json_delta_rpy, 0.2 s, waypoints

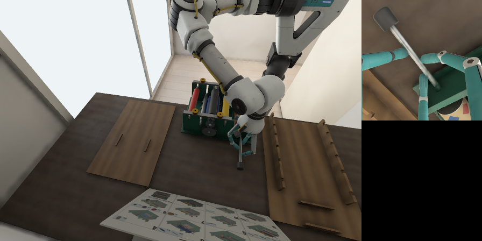R 546 -199 42, 2 0 -100, -91 -42 -2, 32, tips 0 -31 200, 7 1 197, -23 17 199. Base. Camera 928 -336 644, -61 -17 -77, -22 97 -4

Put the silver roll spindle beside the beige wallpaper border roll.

{"arm": {"position": {"x": 2.1, "y": 3.9, "z": 3.6}, "rotation": {"roll": 0.0, "pitch": 0.1, "yaw": 0.0}, "grip": 0.19, "thumb": {"thumb_x": 0.0, "thumb_y": -2.1, "thumb_z": 0.0}, "index": {"index_x": 0.9, "index_y": 1.0, "index_z": -0.7}, "middle": {"middle_x": -1.1, "middle_y": 1.9, "middle_z": 0.0}}, "base": {"forward": 0.0, "left": -0.1, "turn_left": 0.0}}
